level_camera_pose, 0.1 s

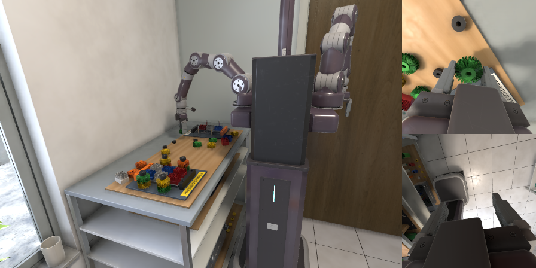R 736 303 1155, 0 100 0, 93 0 -38, 94. L -143 419 1368, 0 100 -1, -33 0 94, 54. Base. Camera 494, -2 31 95, 100 5 0
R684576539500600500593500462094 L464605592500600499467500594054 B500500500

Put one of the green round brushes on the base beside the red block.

L470596599500600499458501591048
